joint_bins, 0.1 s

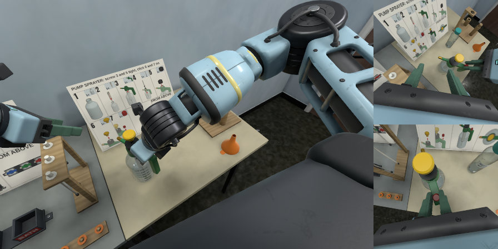R joints 122 24 -114 121 -117 60 78, 442 -36 967, 40 21 -89, 49 -87 1, 17. L joints 143 46 -124 117 94 -36 -158, 508 130 1087, 41 -47 -78, -74 -67 2, 58. Torso joints 466. Base. Head -24 47. Camera 145 -33 1384, 62 -28 -74, -41 -91 0

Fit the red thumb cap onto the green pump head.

128 129 128 128 128 128 128 0 128 128 128 128 128 128 129 134 128 128 128 128 128 128
